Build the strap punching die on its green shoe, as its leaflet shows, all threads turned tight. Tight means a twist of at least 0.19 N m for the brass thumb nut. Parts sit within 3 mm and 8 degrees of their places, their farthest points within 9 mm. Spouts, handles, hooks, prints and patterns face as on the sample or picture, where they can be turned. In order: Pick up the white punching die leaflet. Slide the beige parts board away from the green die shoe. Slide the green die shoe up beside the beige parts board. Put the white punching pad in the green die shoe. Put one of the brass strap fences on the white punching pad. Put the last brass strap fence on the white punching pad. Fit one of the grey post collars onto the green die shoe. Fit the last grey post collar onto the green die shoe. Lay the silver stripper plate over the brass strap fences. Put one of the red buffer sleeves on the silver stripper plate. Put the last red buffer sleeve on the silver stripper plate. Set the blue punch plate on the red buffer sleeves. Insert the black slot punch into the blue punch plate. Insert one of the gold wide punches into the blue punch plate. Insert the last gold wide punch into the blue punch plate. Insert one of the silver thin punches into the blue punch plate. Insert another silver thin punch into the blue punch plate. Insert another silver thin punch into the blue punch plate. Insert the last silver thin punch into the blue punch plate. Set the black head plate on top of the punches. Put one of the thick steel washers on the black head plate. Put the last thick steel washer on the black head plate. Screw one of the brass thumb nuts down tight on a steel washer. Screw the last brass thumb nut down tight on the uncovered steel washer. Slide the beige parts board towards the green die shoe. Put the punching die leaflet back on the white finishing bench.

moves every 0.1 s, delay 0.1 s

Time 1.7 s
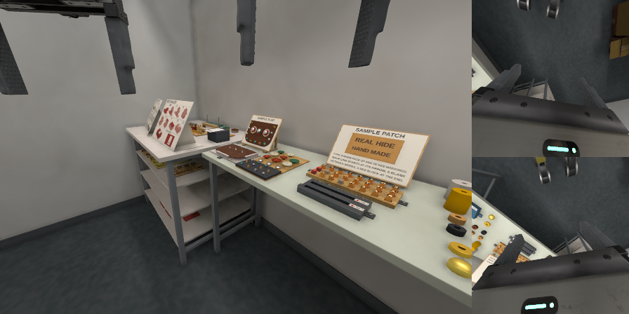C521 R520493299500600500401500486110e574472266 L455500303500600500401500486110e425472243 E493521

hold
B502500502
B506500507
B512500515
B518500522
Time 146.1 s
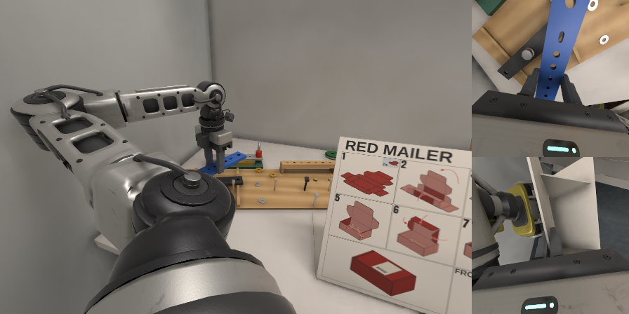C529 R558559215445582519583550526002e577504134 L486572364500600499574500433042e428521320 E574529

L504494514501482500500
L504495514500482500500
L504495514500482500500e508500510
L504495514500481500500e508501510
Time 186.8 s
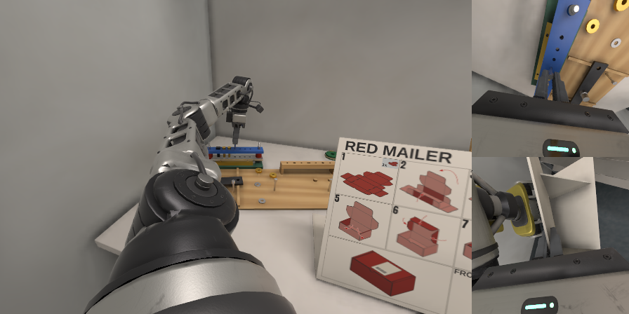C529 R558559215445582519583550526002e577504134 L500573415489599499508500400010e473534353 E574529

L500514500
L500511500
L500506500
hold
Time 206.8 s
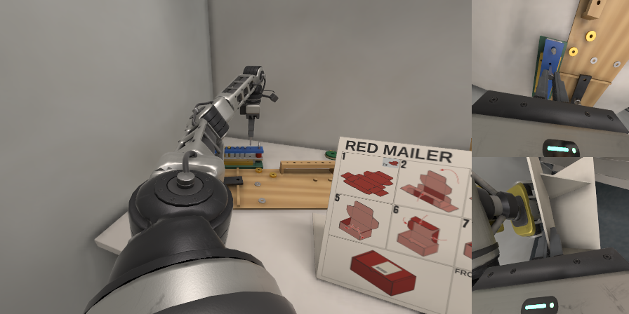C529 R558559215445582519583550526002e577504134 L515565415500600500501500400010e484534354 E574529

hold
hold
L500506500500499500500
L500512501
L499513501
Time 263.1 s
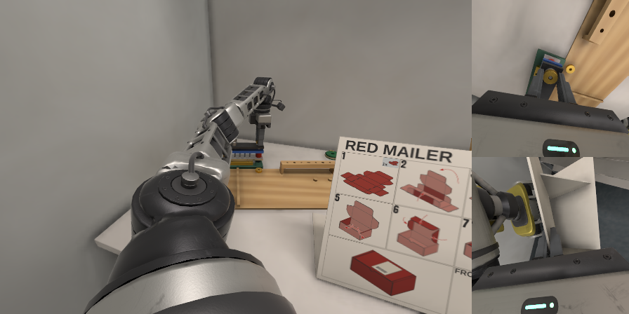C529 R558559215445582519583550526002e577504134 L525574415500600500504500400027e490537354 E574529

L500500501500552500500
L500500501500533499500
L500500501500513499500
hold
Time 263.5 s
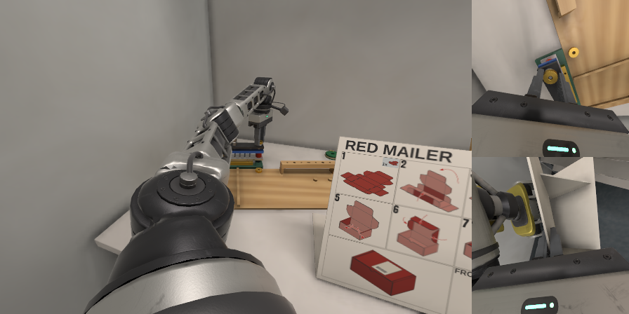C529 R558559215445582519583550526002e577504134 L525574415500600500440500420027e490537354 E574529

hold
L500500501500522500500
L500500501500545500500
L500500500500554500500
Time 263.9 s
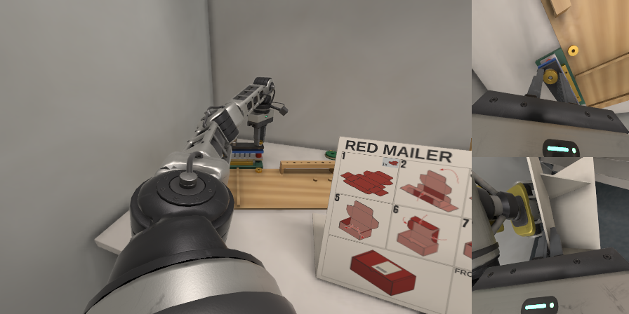C529 R558559215445582519583550526002e577504134 L525574415500600499429500429027e490537354 E574529

L500500500500555500500
L500500500500555500500
L500500500500552500500
L499500500500533500500
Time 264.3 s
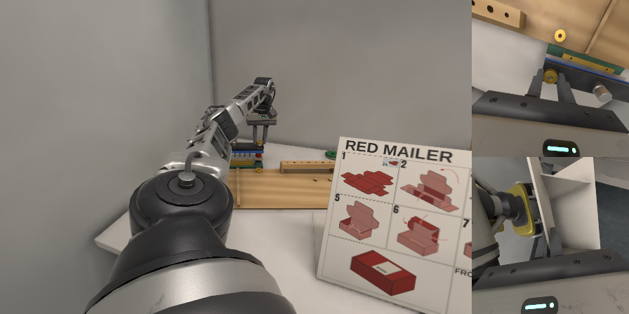C529 R558559215445582519583550526002e577504134 L525574415500600500400500502027e490536354 E574529

hold
L499500500500503500500
hold
hold
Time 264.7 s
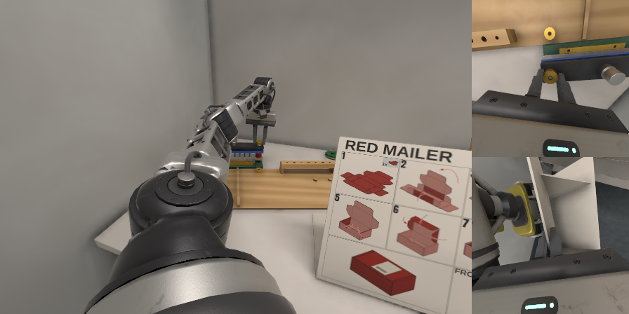C529 R558559215445582519583550526002e577504134 L525574415500600500405500530027e490536354 E574529

L499500500500506500490
L499500500500510500500
L499500500500508500500
hold
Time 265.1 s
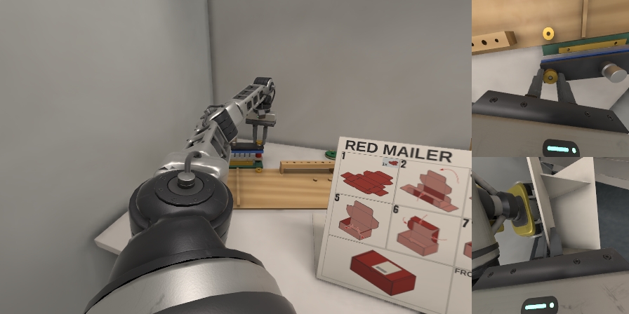C529 R558559215445582519583550526002e577504134 L525574415500600500407500536026e490536354 E574529

hold
hold
hold
L499500500500502500514
hold
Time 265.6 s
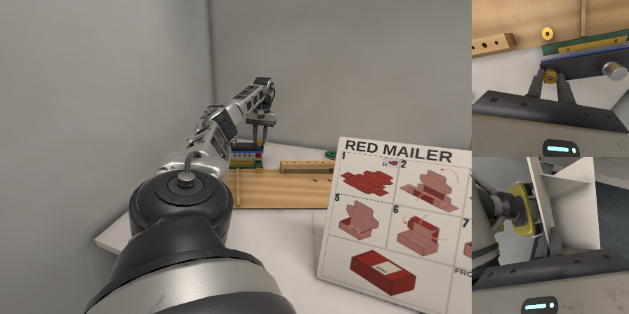C529 R558559215445582519583550526002e577504134 L525574415500600500407500538032e490536354 E574529

hold
hold
hold
hold
L500500500500478500500
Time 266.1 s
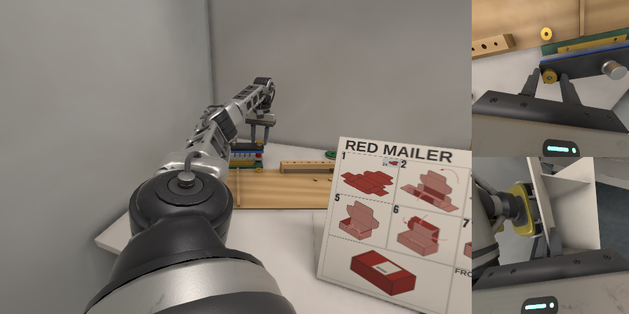C529 R558559215445582519583550526002e577504134 L524574415500600500408500539040e490536354 E574529

L500499500500456500500
L501498500500448500500
L500498500500447500500
L500498500500447500500
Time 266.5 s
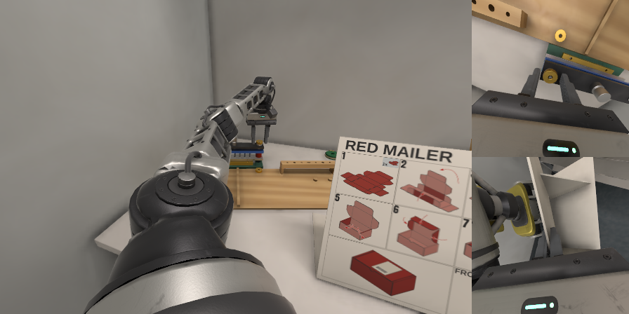C529 R558559215445582519583550526002e577504134 L525573415500600500402500480040e490536354 E574529

L499498500500447500500
L500498500500447500500
L500498500500446500500
L500499500500446500500
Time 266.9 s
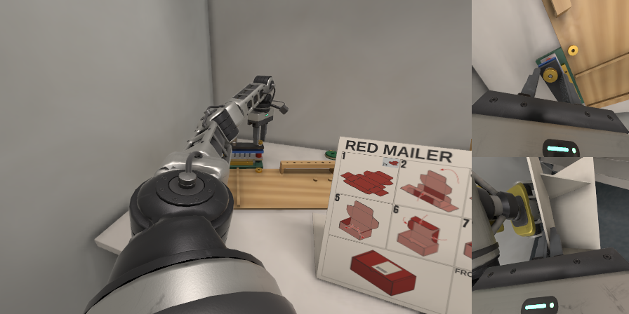C529 R558559215445582519583550526002e577504134 L525572415500600500445500417040e490536354 E574529

L500499501500447500500
L500498501500447500500
L500498500500447500500
L500498500500446500500
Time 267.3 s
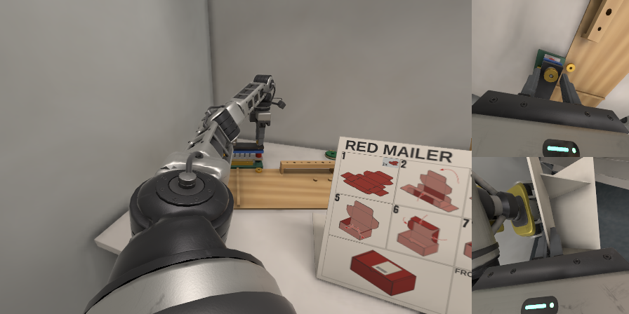C529 R558559215445582519583550526002e577504134 L525572415500600500511500401040e491536354 E574529

L500498500500446500500
L500498500500447500500
L500499500500447500500
L500499500500447500500
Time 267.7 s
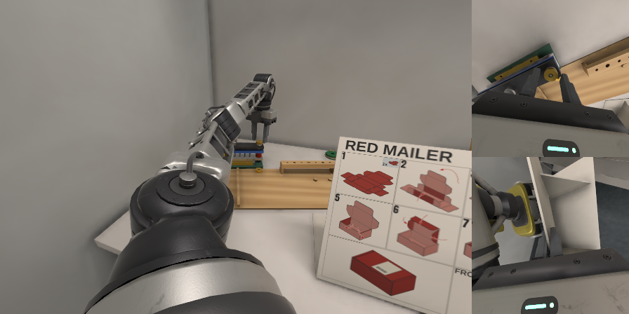C529 R558559215445582519583550526002e577504134 L525571415500600500578500438040e491536354 E574529

L500497499500450500500
L500490495500466500500
L499485490500484500500
L498490482500488500500
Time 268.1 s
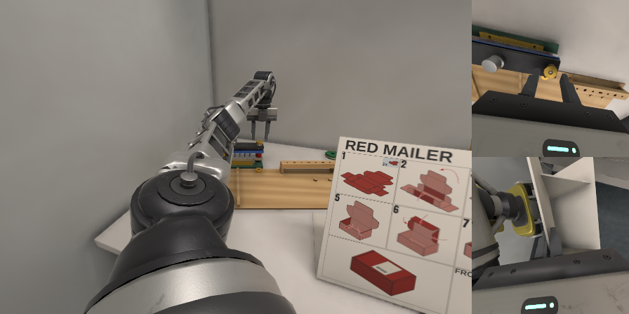C529 R558559215445582519583550526002e577504134 L525568414500600500600500502040e491536354 E574529

L497501474500484500504
L497517470500482500500
L497531470499483500500
L498543478499489500500
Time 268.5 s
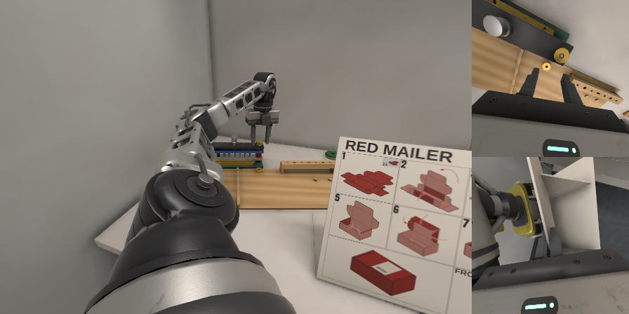C529 R558559215445582519583550526002e577504134 L524571403500600501597500524044e477536353 E574529

L499548487499495500500
L500542494
L500529498
L499515500
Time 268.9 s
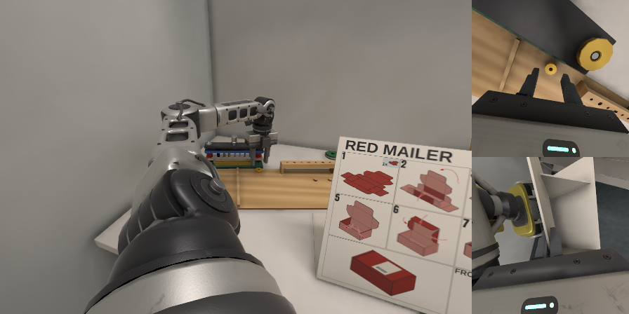C529 R558559215445582519583550526002e577504134 L524589398499600500595501532044e469532351 E574529

hold
hold
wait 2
L502506500
L503513500500499499500
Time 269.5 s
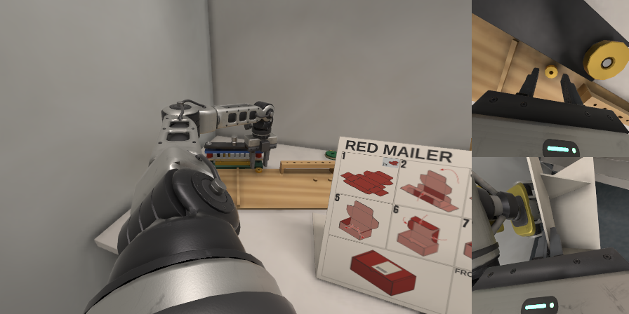C529 R558559215445582519583550526002e577504134 L523591398500600500595500532044e469532351 E574529

L502515500
L500511500
L499507500
hold
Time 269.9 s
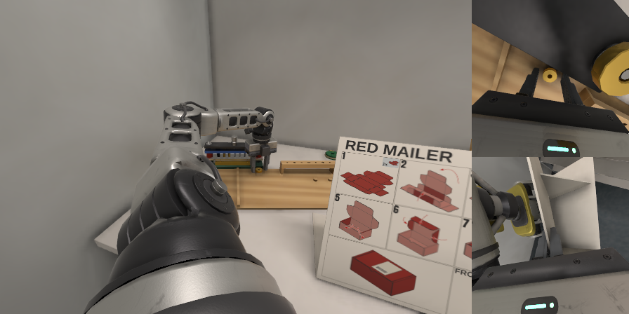C529 R558559215445582519583550526002e577504134 L524597398501600500595499532044e469533352 E574529

L500500500
L500499500500500500460
L500499500500500500460
L500500500500500500468
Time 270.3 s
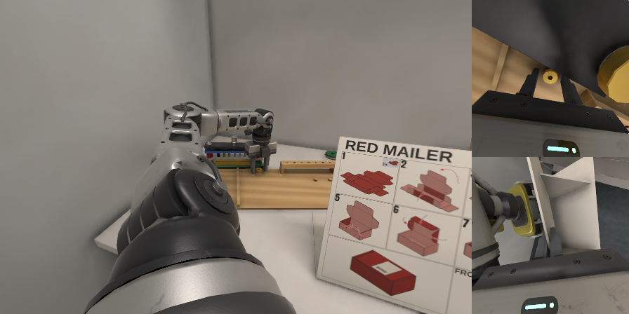C529 R558559215445582519583550526002e577504134 L524597398500600500595500532032e469533352 E574529

hold
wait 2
L500485500
L499470500
L495460502
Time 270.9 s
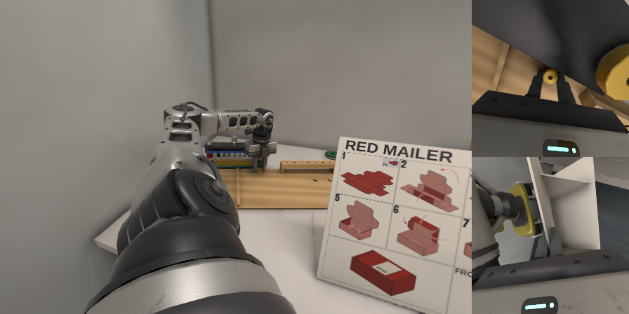C529 R558559215445582519583550526002e577504134 L524597398500600500595500532027e469533352 E574529

L491458503
L481459506500494500500
L471461509500488500500
L463464512499485500500
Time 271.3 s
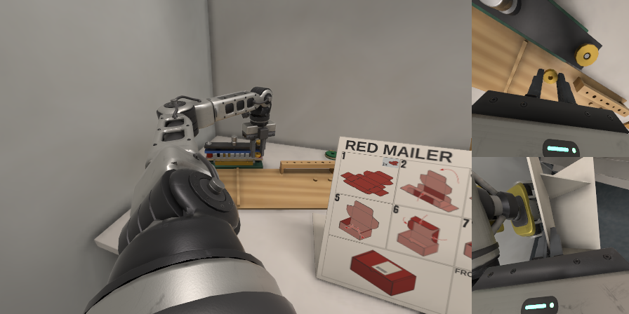C529 R558559215445582519583550526002e577504134 L520578399500600500594499535027e466530351 E574529

L458468514499484500500
L454473515500483501500
L451478515500482501500
L449485516500482500500
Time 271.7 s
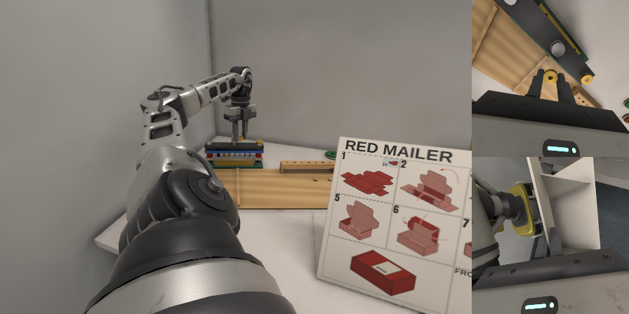C529 R558559215445582519583550526002e577504134 L502564405500600500583500556027e461524348 E574529

L449492516500482500500
L455499515500482500500
L463504512500483501500
L473511509500490501500
